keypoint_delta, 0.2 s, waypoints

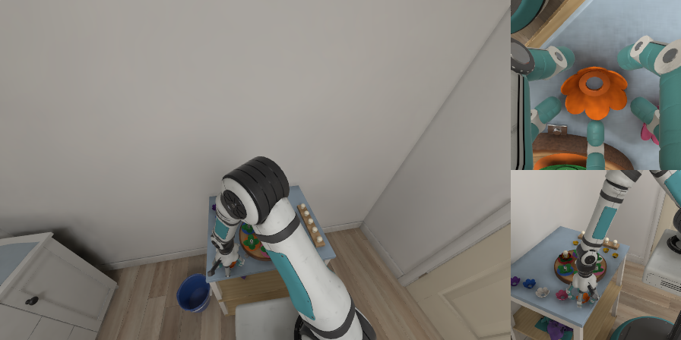R -121 846 351, 0 100 6, -8 -6 99, 69, tips 0 -42 147, 40 -13 147, 25 35 146, -25 35 146, -40 -13 147. Base. Camera 873, 0 63 78, 100 0 0

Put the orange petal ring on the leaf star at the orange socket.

R500500500499499512501501488t500505500i494502500m496493500r505494500l506502500
